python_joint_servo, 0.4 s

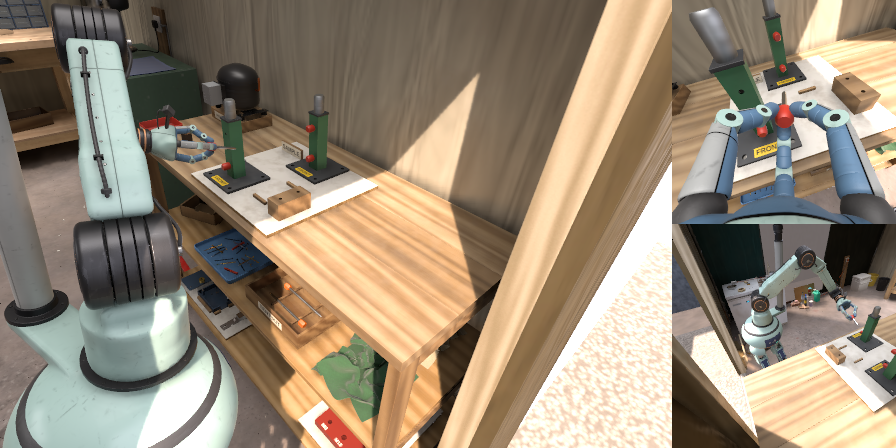R joints -62 44 96 -86 83 -87, 438 365 161, 86 -44 -26, -50 -61 -62, 15, tips 0 -15 146, 14 8 146, -13 8 146. Torso joints 273. Base. Camera -240 -460 630, 70 43 -57, 55 -84 5
arm.servo_j([-1.086, 0.766, 1.675, -1.496, 1.453, -1.518])
arm.gripper.move(0.015)
arm.move_thumb(0.000, -0.015, 0.146)
arm.move_index(0.014, 0.008, 0.146)
arm.move_middle(-0.013, 0.008, 0.146)
torso.move(0.273)
base.move(0.000, 0.000, 0.000)

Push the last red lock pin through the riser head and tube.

arm.servo_j([-1.115, 0.883, 1.677, -1.782, 1.569, -1.569])
arm.move_thumb(0.000, 0.008, 0.132)
arm.move_index(-0.016, -0.009, 0.123)
arm.move_middle(0.016, -0.010, 0.124)
